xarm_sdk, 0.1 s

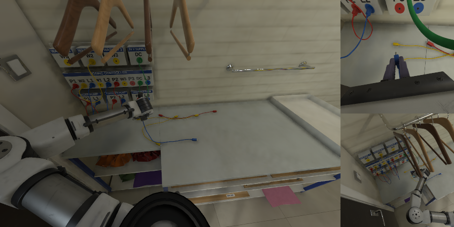R 777 115 139, 60 23 -76, 36 -93 0, 12. Base. Camera 253 -9 609, 74 -8 -67, -11 -99 0
arm.set_servo_cartesian([776.8, 115.1, 139.2, -180.0, -40.1, 21.0])
arm.set_gripper_position(92)
base.move(0.0, 0.0, 0.0)

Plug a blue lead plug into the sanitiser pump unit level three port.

arm.set_servo_cartesian([818.9, 91.3, 139.3, -180.7, -40.1, 7.2])
arm.set_gripper_position(0)
